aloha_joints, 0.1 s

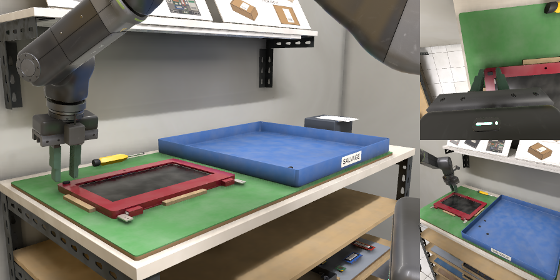R joints -3 64 55 -7 50 27, 768 -45 844, 20 -8 -98, -35 -94 0, 26. Torso joints 462. Base. Camera 179 532 1064, 42 -89 -20, -91 -42 0
[-0.056, 1.117, 0.960, -0.115, 0.868, 0.478, 0.23, 0.462, 0.000, 0.000, 0.000]

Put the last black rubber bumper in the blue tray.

[-0.057, 1.125, 0.964, -0.117, 0.856, 0.481, 0.23, 0.462, 0.000, 0.000, 0.000]
